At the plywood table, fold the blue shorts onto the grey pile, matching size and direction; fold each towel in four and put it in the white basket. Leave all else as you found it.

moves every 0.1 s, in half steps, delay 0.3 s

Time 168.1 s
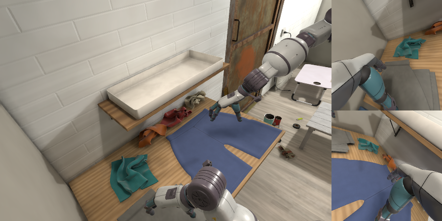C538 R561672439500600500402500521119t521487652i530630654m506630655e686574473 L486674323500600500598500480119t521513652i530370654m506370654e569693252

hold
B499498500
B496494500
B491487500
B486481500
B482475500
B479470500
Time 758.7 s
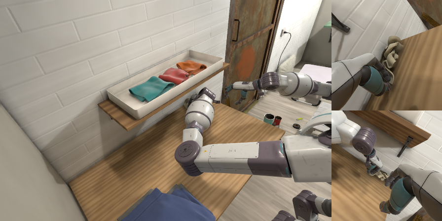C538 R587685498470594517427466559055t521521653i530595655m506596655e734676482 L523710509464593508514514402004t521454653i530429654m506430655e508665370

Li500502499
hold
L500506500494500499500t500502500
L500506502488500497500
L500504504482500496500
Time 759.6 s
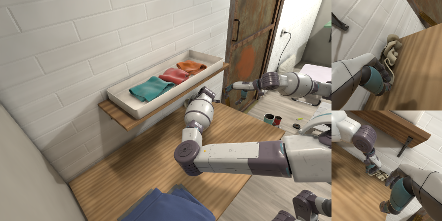C538 R587685498470594518427466559055t521521653i530595655m506596655e734676482 L523710507465594502514507401005t521455653i530430655m506430655e508664371

L499504486
L500504480
L500502478i500500501
L500502478
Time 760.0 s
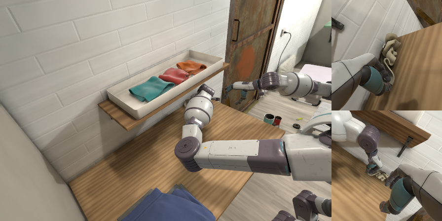C538 R587685498470594517427466559055t521521653i530595655m506596655e734676482 L523710507466594497515502401004t521454653i530430654m506430655e508662373

L500502478
L500504478i500501500
L500504478
L500502478
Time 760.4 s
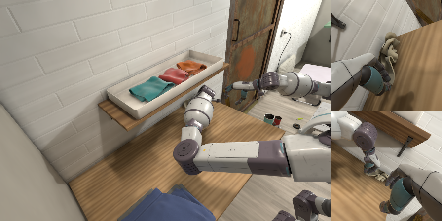C538 R587685498470594517427466559055t521521653i530595655m506596655e734676482 L523709503466594497514502401004t521454653i530429655m506430655e507663370

L498502478
L498502478
L500502478
L500502478
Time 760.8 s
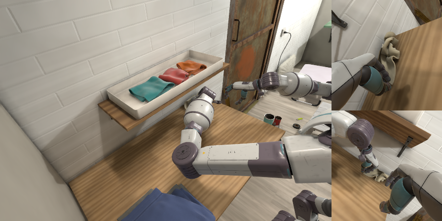C538 R587685498470594517427466559055t521521653i530595655m506596655e734676482 L523709498466594497514502401004t521454653i530430655m506430655e505663366

L500500478
L500502480
L500502480i500501499
L500500478
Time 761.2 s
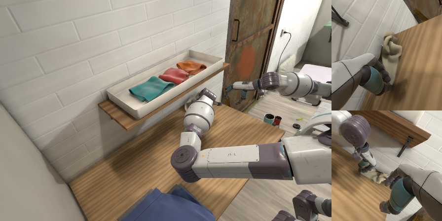C538 R587685498470594517427466559055t521521653i530595655m506596655e734676482 L523709494466594497514502401004t521454653i530430655m506430655e504663362

L500500478
L500500478
L500502478
L498502478
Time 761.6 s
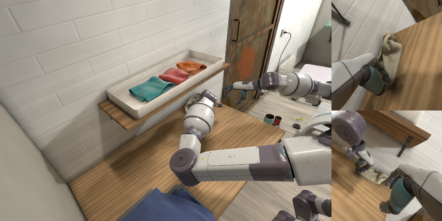C538 R587685498470594517427466559055t521521653i530595655m506596655e734676482 L523709489466594497514502401004t521454653i530431654m506430655e503663358

L500500480i500500501
L500500480
L500502478
L500502478
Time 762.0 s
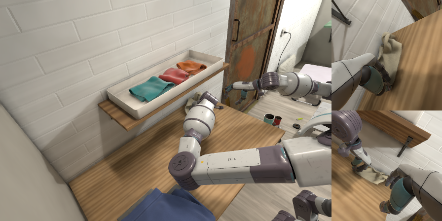C538 R587685498470594517427466559055t521521653i530595655m506596655e734676482 L523709485466594497514502401004t521454653i530431654m506430655e501663354

L500502478
L498502478
L498500478
L500502480i501500499
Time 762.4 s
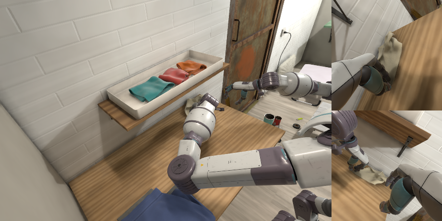C538 R587685498470594517427466559055t521521653i530595655m506596655e734676482 L523709480466594497514502401004t521454653i530430655m506430655e500663350

L500502480
L500500478
L500500478
L500502484
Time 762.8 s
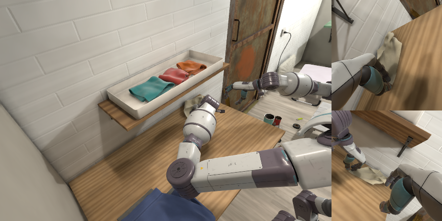C538 R587685498470594517427466559055t521521653i530595655m506596655e734676482 L523709476466594497514502401004t521454653i530430655m506430655e500662346

Li499500500
L498500498
hold
hold
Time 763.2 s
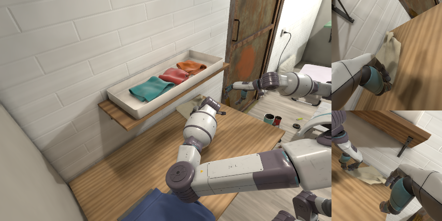C538 R587685498470594517427466559055t521521653i530595655m506596655e734676482 L523709472466594497514502401004t521454653i531430654m506430655e499662342

hold
Li500501501
L500502500
hold
L500504500
hold
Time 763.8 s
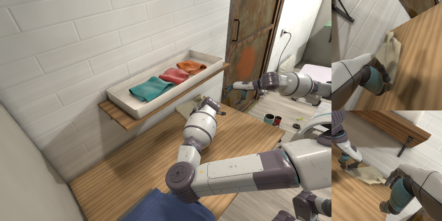C538 R587685498470594517427466559055t521521653i530595655m506596655e734676482 L523709471466594496514501401004t521454653i530430655m506430655e499662341

L504504496i500499500
L509504489
L514504481
L514504479i501500499
L516504480
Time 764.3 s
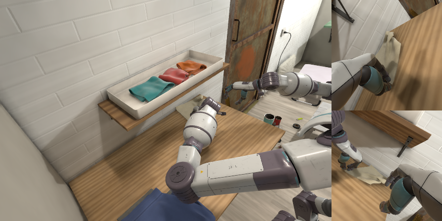C538 R587685498470594517427466559055t521521653i530595655m506596655e734676482 L524709471466594497514502401004t521454653i530430655m506430655e499662341

L516504482
L516504482
L514504481
L514504481i500501500
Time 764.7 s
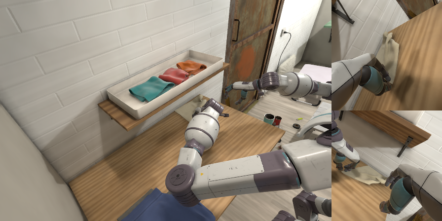C538 R587685498470594517427466559055t521521653i530595655m506596655e734676482 L527709467466594497514502401004t521454653i530430654m506430655e499662339

L516504482
L516504482
L516504480i499501500
L516504480
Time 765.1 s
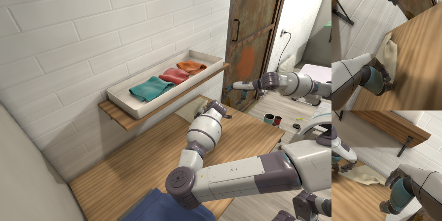C538 R587685498470594517427466559055t521521653i530595655m506596655e734676482 L530709463466594497514502401004t521454653i530430654m506430655e499663337

L514506479
L514504481
L516504482
L516504482
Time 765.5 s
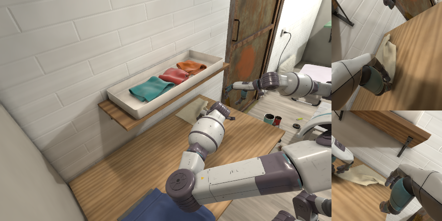C538 R587685498470594517427466559055t521521653i530595655m506596655e734676482 L533709460466594497515502401004t521454653i529430654m506430655e499663334

L516504482i501500500
L516504480
L516504480
L516506480
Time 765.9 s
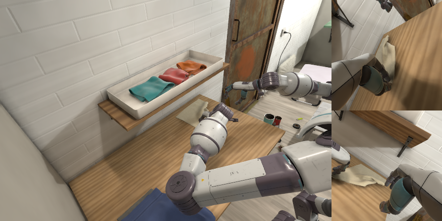C538 R587685498470594517427466559055t521521653i530595655m506596655e734676482 L536709456466594497514502401004t521454653i529430654m506430655e499664332

L514506481
L514504481i500501500
L514504479
L516506480
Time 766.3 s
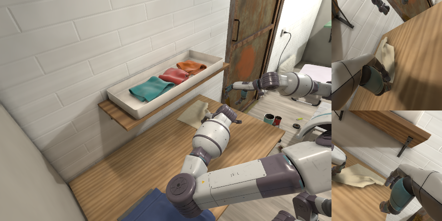C538 R587685498470594517427466559055t521521653i530595655m506596655e734676482 L539709452466594497515502401004t521454653i530429655m506430655e499664330

L516506480
L516504482
L516504482
L512504485
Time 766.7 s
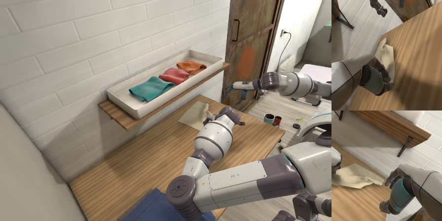C538 R587685498470594517427466559055t521521653i530595655m506596655e734676482 L542709448466594497515502401004t521454653i530430655m506430655e499664328

hold
hold
hold
L498494502504506500500t500502500i500499500m500498500
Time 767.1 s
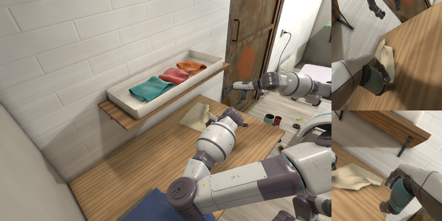C538 R587685498470594517427466559055t521521653i530595655m506596655e734676482 L545709445466594497514502401004t521454653i530430655m506430655e499665327

L493482505508514499500t500501500m500499500
L491472507510518499500t500505500i500495500m500496500
L491472511512520497500t500501500i500498500m500499500
L486480519510522497500t500504500i500496500m500496500
L481488528507526495500t500501500i500499500m500499500
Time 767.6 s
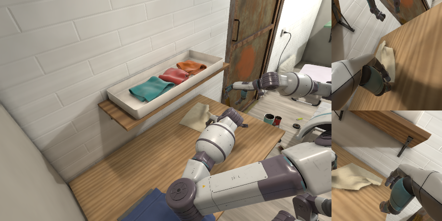C538 R587685498470594517427466559055t521521653i530595655m506596655e734676482 L544708446466594501510504401006t521455653i530429655m506429655e499663324

L479492532505526494500t500504500i500496500m500496500
L478494534505526494500t500501500i500499500m500499500
L481496532505524494500t500504500i500496500m500496500e491474493
L481494530507524495500t500501500i500499500m500499500
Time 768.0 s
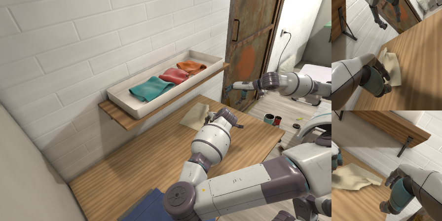C538 R587685498470594517427466559055t521521653i530595655m506596655e734676482 L542703450469594512494511401013t521459653i530426655m506425655e497658319

L481492528507522495500t500504500i500496500m500496500
L483496524505520494500t500506500i500494500m500494500
L490498515502512496500t500508500i500492500m500492500
hold
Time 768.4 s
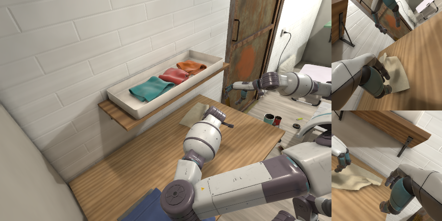C538 R587685498470594517427466559055t521521653i530595655m506596655e734676482 L538702457475595520477514404019t521462653i530422655m506422655e495653318

L500500502
hold
R498502502t500501500i500499500m500499500
R487508509498500500500 L492500503500490496500
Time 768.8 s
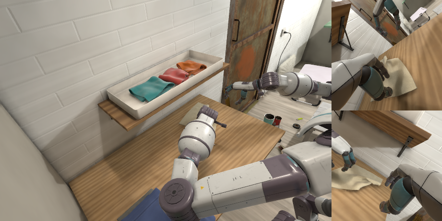C538 R587685498470594517427466559055t521521653i530595655m506596655e734676482 L536702461479595524469517406033t521469653i530415655m506415655e495652318

R474516517496500500500i500498500m500498500 L485500508501480494500
R465520525496500500500t500501500i500499500 L481502512501474492500
R465520525496498500500t500501500i500498500m500498500 L481502512501474492500
R467518523496498502500t500503500i500498500e475502505 L479502512501474492500
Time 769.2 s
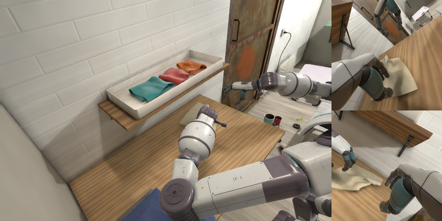C538 R586686499470594517427466559053t521521653i530595655m506595655e733677482 L535701461480595523473517405035t521470653i530414655m506414655e495652318

R469518523496500502500t500507499i500495499m500498499 L481500512501474492500
R467518525496500502500t500501500i500499500m500499500 L481500512501474492500
R465520523496500502500t500503500i500497500m500497500 L481502510501474492500
R467520525496500502500t500499500i500501500m500499500 L479502512501474492500
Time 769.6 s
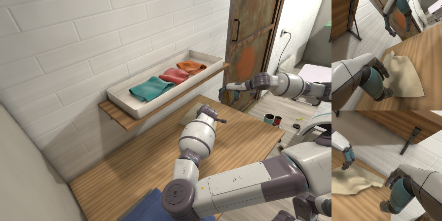C538 R578690504470594513426468559049t521523653i530592655m506593655e727678483 L531702464482596520493519402035t521470653i530414655m506414655e496655320

R467520523494500501500t500502500i500498500 L481500512501476492500
R469518525t500500501i500501500m500499500 L481502510501476492500
R467518523496500502500i500499500m500498500 L481502510501474492500e502510516
R467518523496500500500t500502500i500498500m500499500 L481502510501474492500
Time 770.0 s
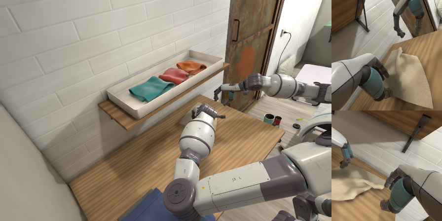C538 R571694508470595510426470560044t521526653i530590654m506591654e720680484 L526702466485597517513519403035t521470653i530414655m506414655e497659322

R467518523496500500500t500507499i500495500m500498500e469498505 L481500512501474492500
R466514521496500500500t500501499i500499500m500499500 L481502512501474492500
R468512519494500499500t499500500 L483504512501474492500
R466510517492500499500t500498500i500501500m500499500 L485506512501474494500
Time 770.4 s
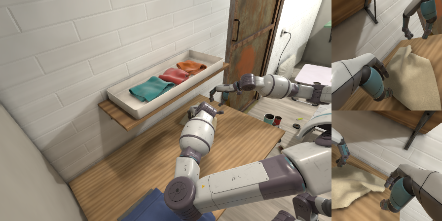C538 R565698513470595506426472561042t521527654i530589655m506590654e714681484 L523702468488598515531518407035t521470653i530414655m506414655e498661326

R468508519492500499500 L484506514503474494500
R466508519494502499500t500503500i500498500 L483506512503474494500
R468508519494502497500t500501500i500499500m500499500 L485506512501474492500
R466508517494502497500t500502500i500498500 L485504512501474492500
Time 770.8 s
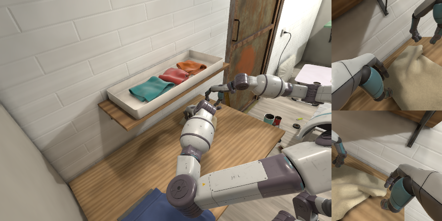C538 R558701517471596501426476563039t521528653i530588655m506588654e706680485 L519703471491599514549516415035t521470653i530414655m506414655e499665330

R468508519494500497500t501506499i500496499m500497499 L485506512503474494500
R466510517494500499500t500499500i499500500m500500501 L485506512503474494500
R466508519494502499500t500503500i500498500m500499500 L485506512501474494500e507512527
R466510517492502497500t500498501i500501501 L483506512501474492500e507510529
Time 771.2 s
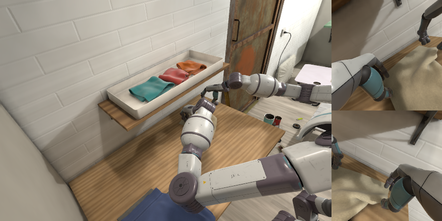C538 R551703520472596497426481564036t521530653i530586654m506587654e698680486 L516704473494599514565514426035t521470653i530414655m506414655e501669335

R470508517494500497500t500501500i500499500 L483506512501476494500e507510525
R481504510496500500500t500499500i500501500m500499500 L491504509500484496500
R494502503
hold
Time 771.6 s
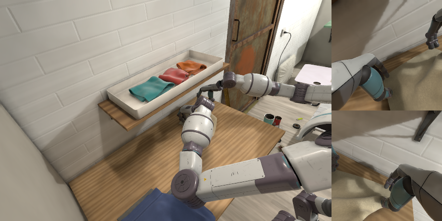C538 R544705524474596492426486566033t522532653i530585655m506586654e689679487 L512706476497599514579511440035t521470653i530414655m506414655e503672340

hold
hold
hold
R487504507499500494500i500499500 L491502507498500496500
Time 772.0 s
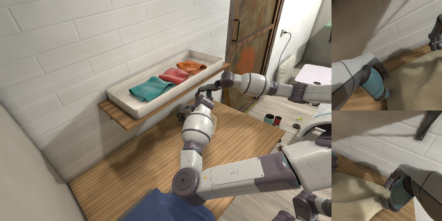C538 R542705525474596491426486566034t522531653i530585655m506585654e686678487 L512706477497599514582510443035t521470653i530414655m506414655e504673343

R478508514495502487500m500499500 L484504514495500491500
R477514512495500489500t500503500i500498500e459478508 L482510514495500491500
R485518508497500494500t500501500i500499500 L487514509497500494500
R496512504 L494510503
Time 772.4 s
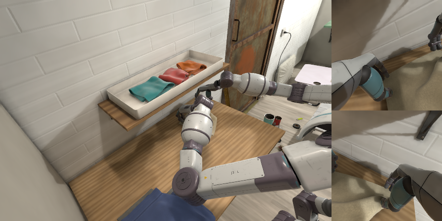C538 R541705525476597490426489566034t522531653i530585655m506585654e685678487 L511706477499599513582508443035t521470653i530414655m506414655e504673343

Rt499499500 L500502500
hold
hold
hold
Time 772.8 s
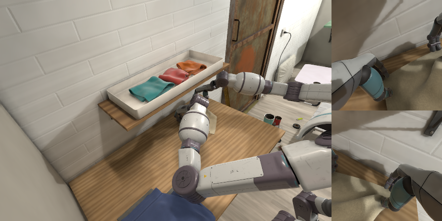C538 R538708527480597488425494566031t522533653i530584655m506584654e679675488 L509708479503599511582504443035t521470653i530414655m506414655e505673345

R500502502t499498501
Rt498498501 L500502500
R500504500 L500504502
R500508500t498498500
L500504502
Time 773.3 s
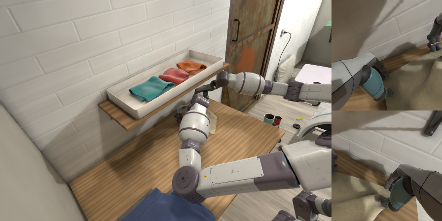C538 R538708527480597488425493566031t522533653i530584655m506584654e679675488 L509708479503599511582504443035t521470653i530414655m506414655e505673345

Rt498497500
L500504500
R500508500t499500500 L500504500t501499500i500502500m500502500
Rt500506499i500496499m500498500
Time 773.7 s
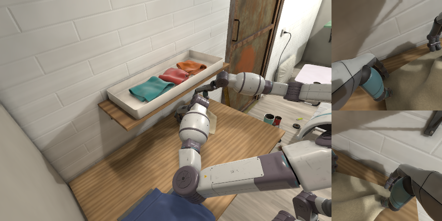C538 R538708527480597488425493566031t522532653i530584655m506584654e679675487 L509709479503599511582504443035t521470653i530414655m506414655e505673345

Rt501512497i500492498m500496499 L500504502
Rt501516496i500490497m500495498 L500506502t500499500
R498508502t501520494i500488497m500493498 Lt500498500
Lt501492498i500505499m500503499
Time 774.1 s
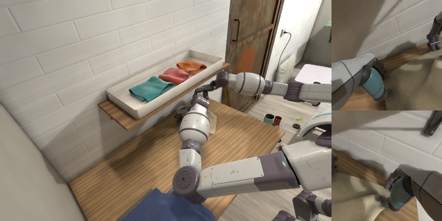C538 R538708527480597488425493566027t522535653i530582654m506584654e679675487 L509709479503599511582504443033t521469653i530416655m506416655e505673345

Rt500508498 L498506500t501485497i500509498m500505499
R500506500t499501500i500498500 Lt501484496i500510497m500506498
Rt499498502i500500501m500499501
R500508500t499495502i500502501 L500506502t500498500i500502500m500502500
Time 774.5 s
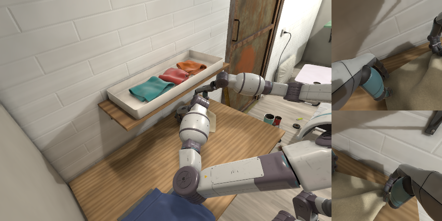C538 R538709527480597488425493566004t523551649i530571652m506578652e679675487 L509710479503599511582504443030t521467653i530417654m506416654e505673345

Rt499494503i500502501m500500501 Lt500504502i500498502m500500501
Rt498494502i500502501m500500501 Lt499506502i500497502
Rt498493502i500502501 L500506500t499505502m500500501
Lt499504501m500500501
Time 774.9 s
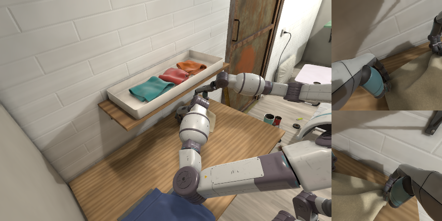C538 R538709527480597488425493566005t523550650i530573653m506577653e679676487 L509710479503599511582504443008t522453650i530426652m506422652e505674345

Rt499493502 Lt500504501
Rt499493502i500502501m500501501 Lt500505501i500498501m500499501
Rt499493502m500500501 Lt499506502
Rt498493502 Lt499506502
Rm500501501 Lt499502501i500501500m500501501
Rt499500501i500496499m500499500 Lt500495499i500505499m500501500
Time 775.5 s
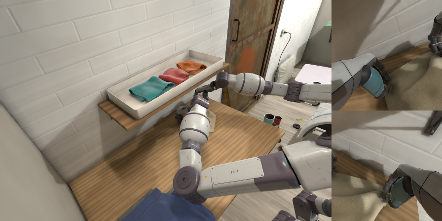C538 R538709527480597488426493566010t523546651i530576655m506577654e679675487 L509710479503599511582504443016t522459652i530423654m506423653e505674345

Rt500506499i500492498m500498499 Lt501487496i500510497m500503499
Rt500508498i500491498m500497499 L500506500t501483495i500511496m500505498
Rt500514495i500490496m500494498 L500506502t502481493i499512496m500506498
L500506502m500505498
Rt501518493i499488495m500493498 Lt502479491i499515494m501506498
